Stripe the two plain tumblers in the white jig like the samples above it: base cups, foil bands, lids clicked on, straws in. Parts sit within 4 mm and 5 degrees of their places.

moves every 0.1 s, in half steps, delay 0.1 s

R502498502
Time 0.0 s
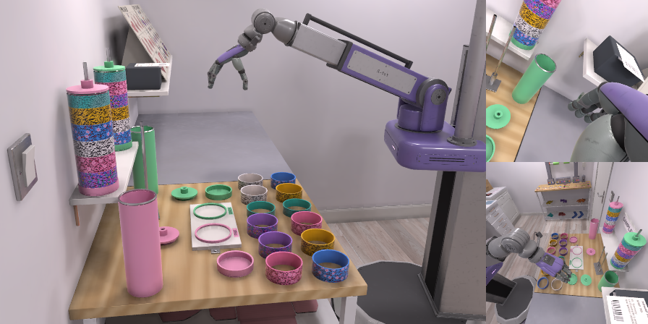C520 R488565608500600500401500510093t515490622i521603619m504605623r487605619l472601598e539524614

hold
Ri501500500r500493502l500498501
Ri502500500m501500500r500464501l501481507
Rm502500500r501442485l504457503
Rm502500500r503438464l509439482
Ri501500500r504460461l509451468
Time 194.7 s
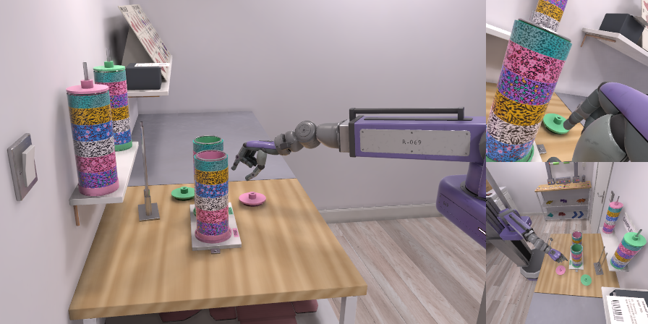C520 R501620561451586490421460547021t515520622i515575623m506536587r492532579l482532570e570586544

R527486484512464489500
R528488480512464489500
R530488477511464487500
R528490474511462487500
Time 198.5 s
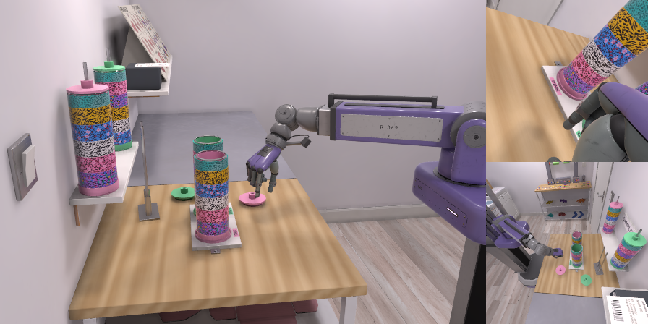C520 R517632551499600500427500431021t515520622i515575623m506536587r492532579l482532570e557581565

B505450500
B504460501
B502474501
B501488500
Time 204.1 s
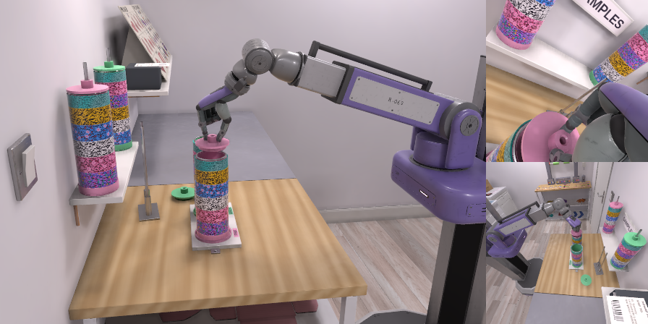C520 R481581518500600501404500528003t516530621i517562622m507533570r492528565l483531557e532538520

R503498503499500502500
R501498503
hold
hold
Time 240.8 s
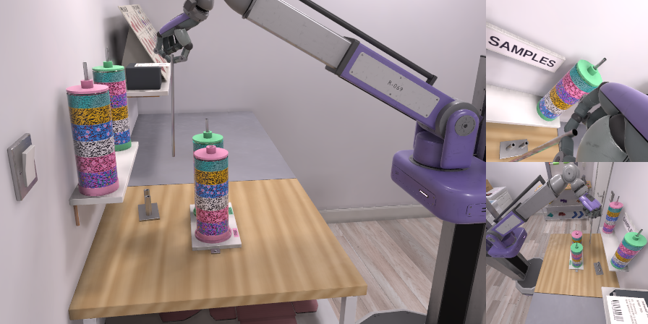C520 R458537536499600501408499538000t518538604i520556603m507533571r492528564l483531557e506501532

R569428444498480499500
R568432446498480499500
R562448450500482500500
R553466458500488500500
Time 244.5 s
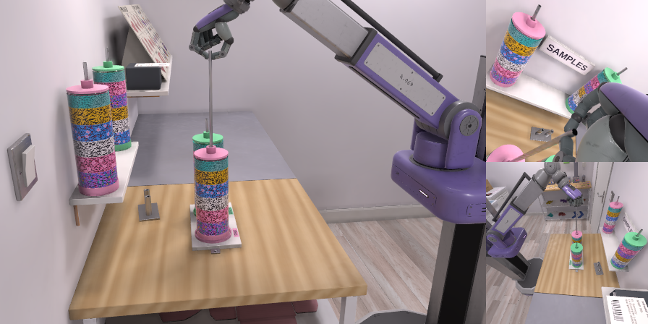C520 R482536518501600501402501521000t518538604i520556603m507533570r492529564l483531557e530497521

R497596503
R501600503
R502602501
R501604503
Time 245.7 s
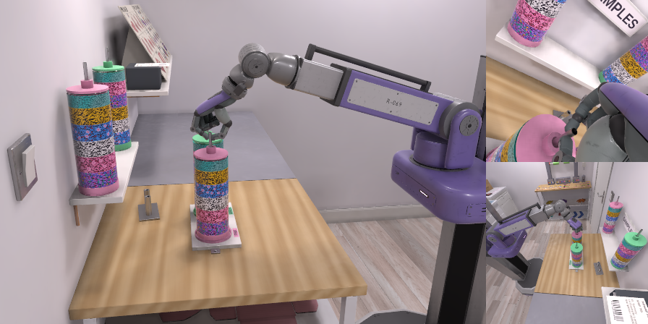C520 R481584518503600500402502521000t519538604i520556603m507533570r492529564l483531556e531540522

Rt499499500r500500499l500500501
R501498503t500499500i500501500r501500500l501500500
Rt500496501i500503500
Rt499492500i499508501m500500505r500500503l500500502
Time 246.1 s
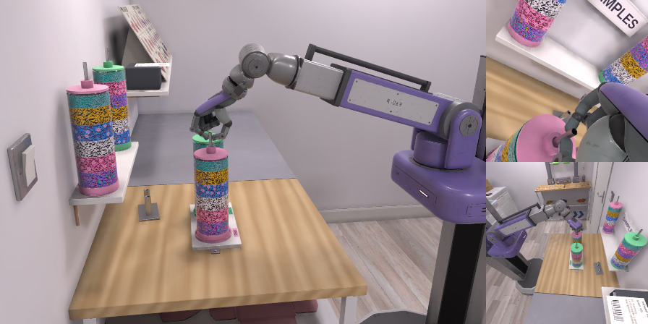C520 R481584518502600500402502521000t518536604i520558604m507533570r492529564l482531556e531540522

Rt500492500i499508501m500501510l501499506
Rt499496499i498506501m500501511r499501509l500500510
Rt500499500m500503510r499501506l500501510
Rm500503507r499501504
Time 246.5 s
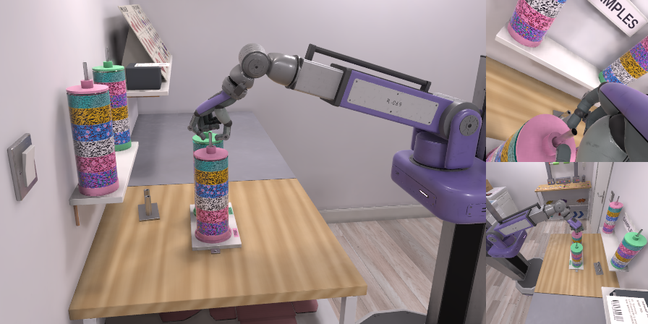C520 R481584518502600500402502521006t518529604i518566605m507533580r492529571l482530563e531540522

Rr500501503l500502505
Rm500501503r500501503l500501502
Rr500501503l500501502
Rr500501502l500501502
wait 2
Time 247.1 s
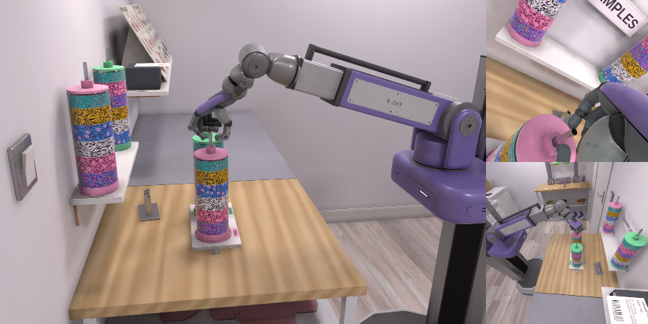C520 R481584518502600500402502521008t518529604i518567605m507536586r492531577l481532569e531540522

R503478503
R507456511t500498500i500502500
R522440533t499495500i499505500
R539438558t499492501i499508500
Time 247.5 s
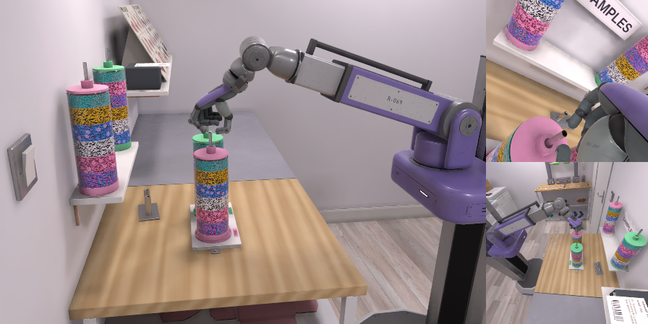C520 R482578519502600500402502521009t518528604i518568605m507536586r492532578l481533570e532537522

R553444578t499490502i499510500
R559450589t498489505i498511505
R561454592t498488509i498511510
R561454592t499488513i499511514
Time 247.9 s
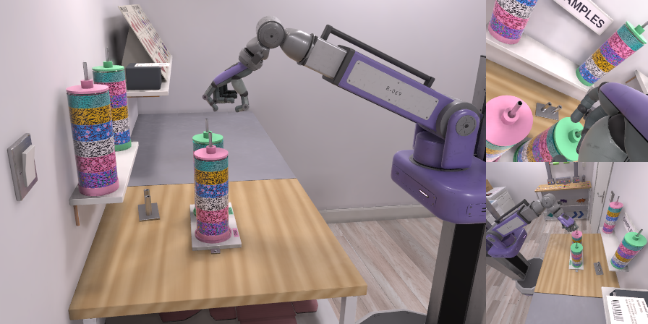C520 R492567535502600500402502521027t516516608i516580608m507536586r492532578l481533570e540528534

R559456589t500489512i500511511
R556458586t501490508i500510506
R547466570t500489504i500510501
R533476550t500489501i500509498
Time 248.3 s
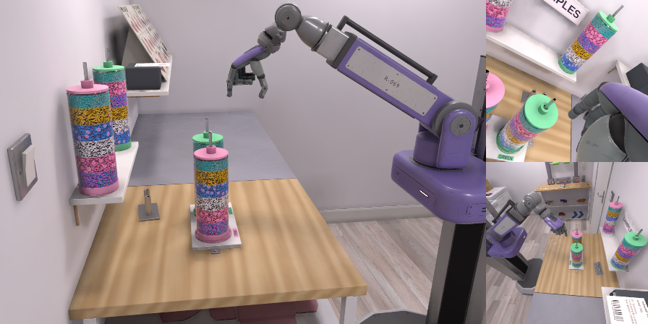C520 R504559553502600500402502521048t516502621i515594621m507536586r492532578l481533570e551522549

R516486527t500490500i501508498
R505494510t500493500
Rt499496500
hold
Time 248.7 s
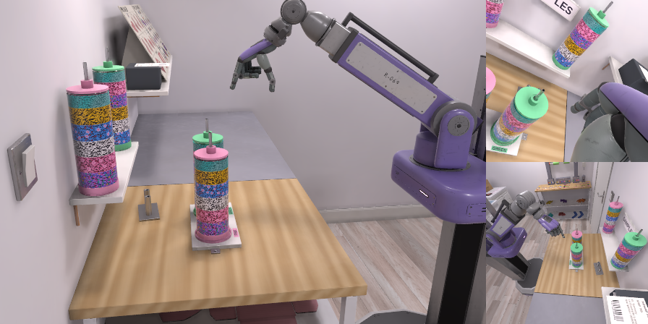C520 R507556557502600500402502521063t516491622i516603619m507536586r492532578l481533570e555519554

hold
hold
hold
R500500500
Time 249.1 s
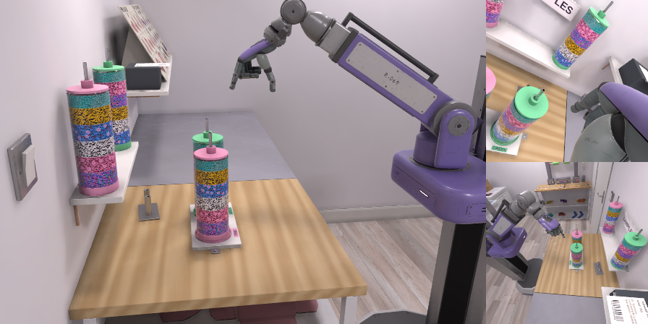C520 R507556557502600500402502521065t515490622i516603619m507536586r492532578l481533570e555519554

hold
hold
hold
hold
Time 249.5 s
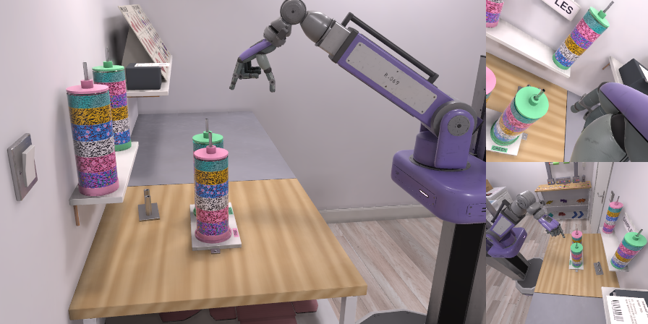C520 R507556557502600500402502521065t515490622i516603619m507536586r492532578l481533570e555519554

done
